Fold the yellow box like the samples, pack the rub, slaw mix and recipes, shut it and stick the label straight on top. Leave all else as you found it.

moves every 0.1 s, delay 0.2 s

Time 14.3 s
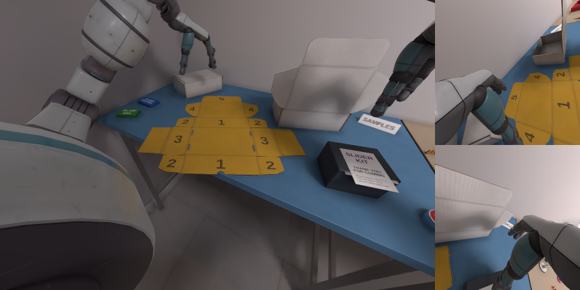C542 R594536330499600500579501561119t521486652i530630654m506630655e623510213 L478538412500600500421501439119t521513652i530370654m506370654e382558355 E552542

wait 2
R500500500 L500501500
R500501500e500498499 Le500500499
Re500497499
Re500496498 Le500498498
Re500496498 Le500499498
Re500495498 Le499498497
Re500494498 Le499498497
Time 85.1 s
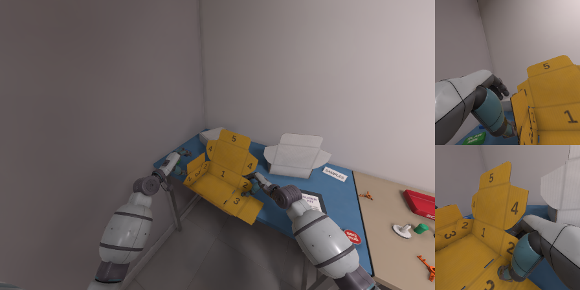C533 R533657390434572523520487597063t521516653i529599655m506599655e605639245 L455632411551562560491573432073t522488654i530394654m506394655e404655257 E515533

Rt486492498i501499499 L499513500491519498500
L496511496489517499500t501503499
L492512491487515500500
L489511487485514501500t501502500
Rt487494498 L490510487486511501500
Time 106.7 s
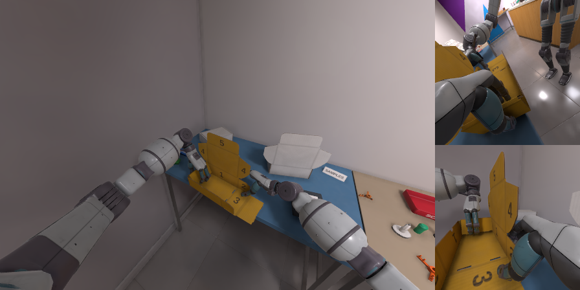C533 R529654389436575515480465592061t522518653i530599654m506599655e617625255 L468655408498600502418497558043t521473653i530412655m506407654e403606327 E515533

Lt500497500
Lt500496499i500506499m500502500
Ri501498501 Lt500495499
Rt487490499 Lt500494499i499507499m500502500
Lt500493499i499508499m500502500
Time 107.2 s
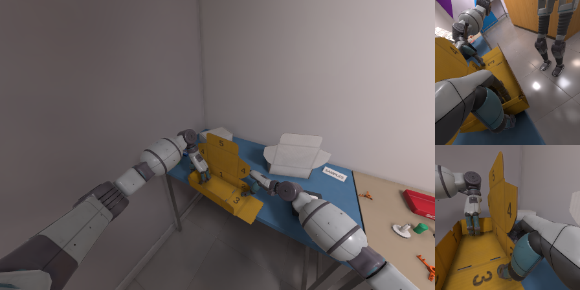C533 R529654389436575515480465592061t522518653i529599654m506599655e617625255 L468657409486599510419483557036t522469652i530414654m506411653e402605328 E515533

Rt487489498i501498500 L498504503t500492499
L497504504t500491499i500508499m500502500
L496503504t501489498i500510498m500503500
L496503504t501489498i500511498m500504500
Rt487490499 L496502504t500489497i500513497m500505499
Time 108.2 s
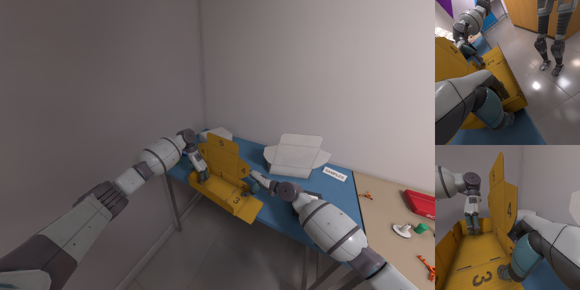C533 R528654389435575515481465592061t523517652i530599655m506599655e617625255 L467656409487599510419483557026t521462652i530417654m506415654e402605328 E515533

Lt501485496i500517495m500507498
L498501502t502484496i500518495m500507498
L498501502m500508498
Lt502483495i499518495
Lt502482494i499519494
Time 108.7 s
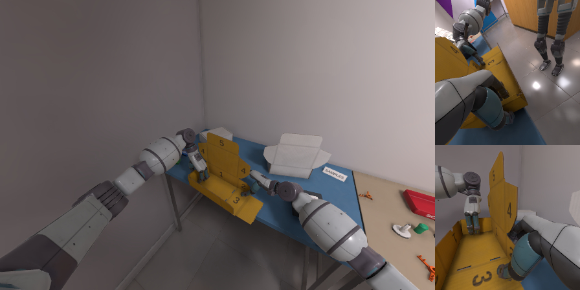C533 R528654389435575515481465592061t523518653i530599655m506599655e617625255 L466656410486599510419483557023t522461652i530419655m506417654e402605328 E515533

Rt487490498i500498499
L498500503t502481494i499520494m500508497
L497499503t502480493i499520493
L497498503
Rt487490499 L497498502t503479493i500521493m501509497
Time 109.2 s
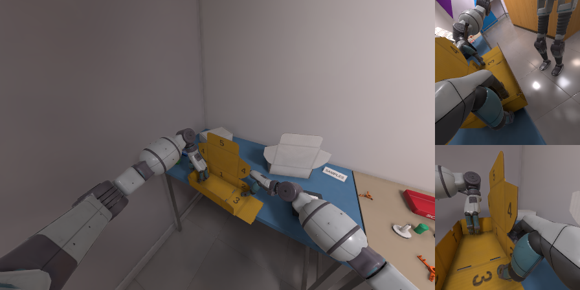C533 R528654389435575515480465592061t523518653i530599654m506599655e617625255 L466656410486599510420483557021t521460652i529420655m506417654e402605328 E515533

Li500522492m501509496
Ri501498501 Lt503478492m501510496
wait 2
Lt503478492i500523491
hold
Rt486490500
hold
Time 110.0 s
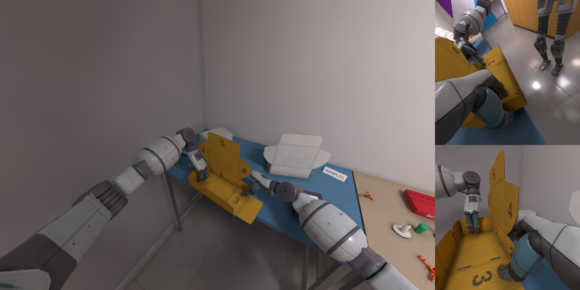C533 R528654389435575515481465591061t523518653i530598655m506599655e617625255 L466655410486599510420483557020t522459651i530420655m506418653e401604328 E515533

hold
Ri500499500
Rt486489499 L498500503
L497499503
hold
Rt486488498 L497499502
Rt486487498
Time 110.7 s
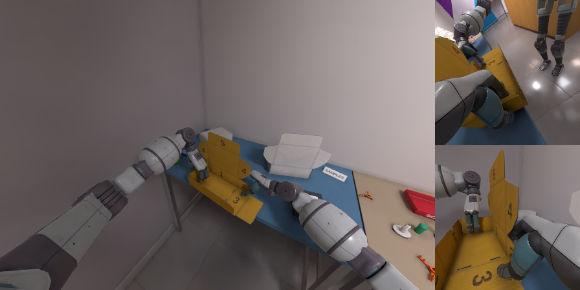C533 R528654389435575515480465592060t523519654i530599655m506599655e617625255 L466655410486599510419483557019t522459651i531420654m506418653e402604328 E515533

hold
hold
Rt486487498i501499499
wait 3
L497499503
Ri500499501 L497498503
L498497502
Ri500498501
hold
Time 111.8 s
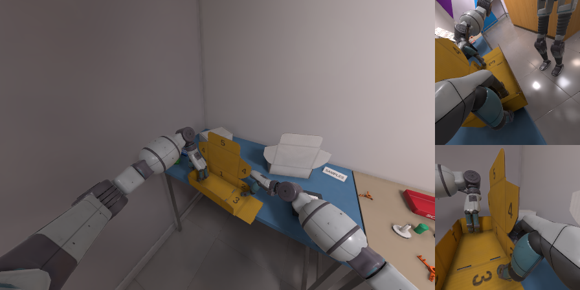C533 R528654389435575515481465592061t523518653i530599654m506599655e617625255 L466654410486599510419483557019t522459651i531420654m506418653e401604328 E515533

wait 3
L497501503498500498500
L496503503496500495500
Ri501498499 L496504504495500493500
L496505504494500492500t503480493m500510496
L497505504494500492500
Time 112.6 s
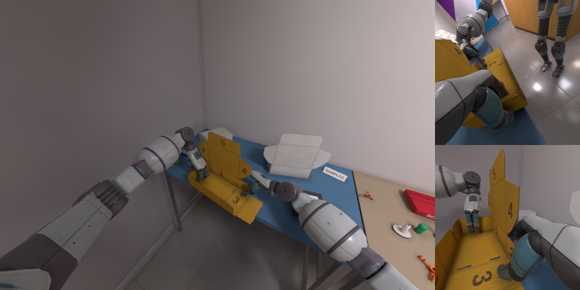C533 R528654389435575515481464591061t523518653i530599655m506599655e617625255 L466654410489599508419487557019t522458651i531420654m506418653e402604328 E515533

L497505503495500493500
L498504502497500495500
hold
L499501502
Ri500497500
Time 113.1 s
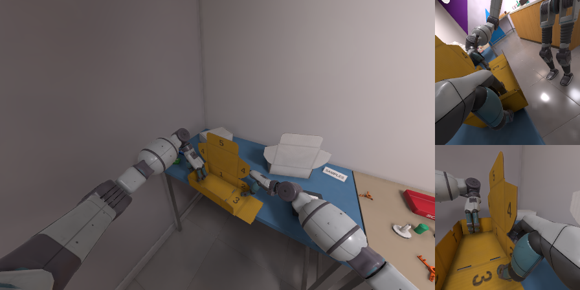C533 R528654389435575515480465592061t523518653i530599654m506599655e617625255 L466656410501600500418501558017t522458651i531421654m506419653e405605328 E515533

hold
hold
R501511498502502499500
R502511498502505499500
Ri500497500
hold
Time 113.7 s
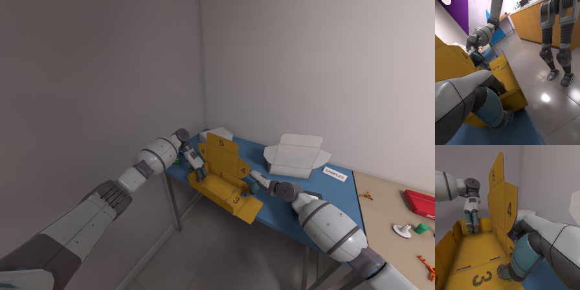C533 R528654389436575517482465592060t523518653i530599654m506599655e617625254 L466656410502600499418502558017t522458651i531421654m506419653e405605328 E515533

Rt486486499
hold
Ri500499500
hold
Ri500500501
Rt486486499
hold
Ri500500499
Rt486485499
R501511499501501499500i500501499
R502511499501504499500
R502511499501505499500e499506491
hold
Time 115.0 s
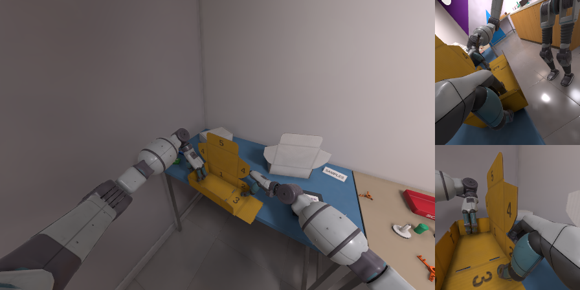C533 R529654389437575519485464592060t523519653i530598654m506599655e617626253 L466656410502600499418502558017t522458651i531421654m506419653e405605329 E515533

Rt486485499
hold
Lt503481494i498522492
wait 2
R501512499
Rt486485498
hold
Rt487484498
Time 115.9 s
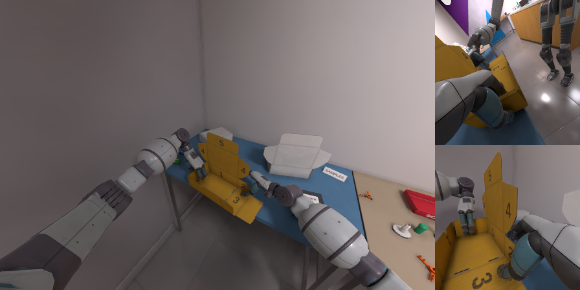C533 R529654389438575522490464593061t522518653i530599654m506599655e617627252 L466656410502600499419502558017t521458651i529422654m506420653e405605329 E515533

Lt503485495i500516494m500507497
L500502501500500501500t501495499i500506499m500502499
L501502500501500503500t500501500i500499500m500499500
L502502500502500503500
L503503499502500503500
L503503499502500503500t500499500i500500499m500499500
Rt487484498 L504503499502500503500t500501500i500498500m500497500
L504502499502500503500t501507500i500492500m500492500
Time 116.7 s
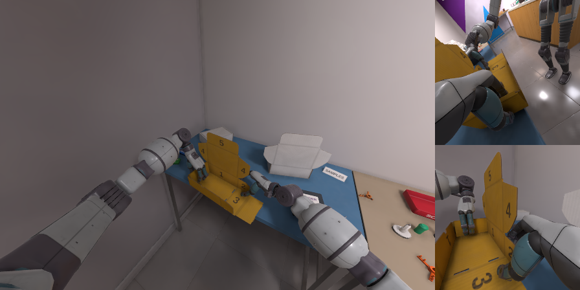C533 R529654389438575522490464593061t522518653i530599654m506599655e617627252 L466656410498600502419497558023t521462652i529419654m506418653e404605328 E515533

L505502498502500503500t501510501i500491501m500490501
L504501498502500503500t501510500i501492500m500494501
L504501499502500503500t500505501i501495500
Rt487485498 L503501500502500503500t500501500m500501500
L504501499502500503500i500501500m500502500
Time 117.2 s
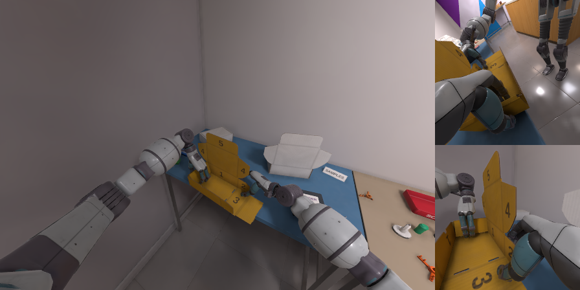C533 R529654389438575522490465593061t523518653i530599654m506599655e617627251 L468657409493600506419491558043t522473653i529410654m506408654e403606327 E515533

Lt500499500i500502500
Rt488486499 Li500503501m500502501
Rt488487499 Lt500495500i500501500m500501500
Rt487488499 Lt501489498i500505499m500502499
Ri500500501 Lt501486497i500507498m500503498
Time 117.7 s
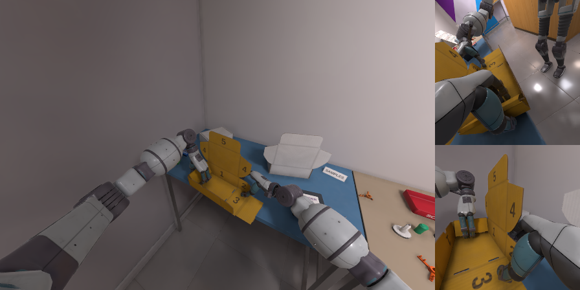C533 R529654389438575522490465593062t523517652i530599654m506599655e617627251 L469656408489599508419486558045t521475653i530409654m506409654e403606327 E515533

Rt487489499 L501502501t501490498i500505499m500502499
Lt500492499m500502500
Ri500499500 Lt500495500
Lt500491499i500503500m500502500
R500512499501497499500t488490499 L501501500t501481495i500509498m500505499
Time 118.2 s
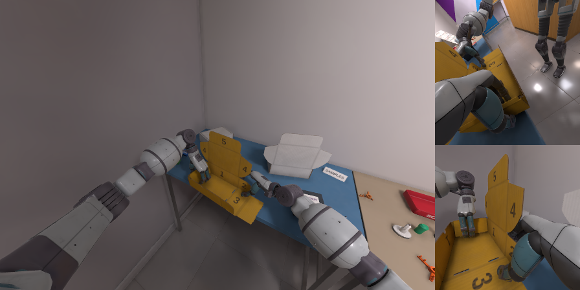C533 R529654389438575522490465593062t522517653i530599655m506599655e617627251 L468656408489599508419486558036t522470652i530414654m506412653e403606327 E515533

R499512499501496499500i501499500 Lt502470491i499515496m500508498
R499512500501496500500i501498500 L501501501500499501500
R498512499 L501501502t501473491i500512497m500507498
R498512499502499500500t489491499 L502500502500500501500i500511497m500506499
Rt489492499i500499499 L502500502t500476492i500512497m500506499
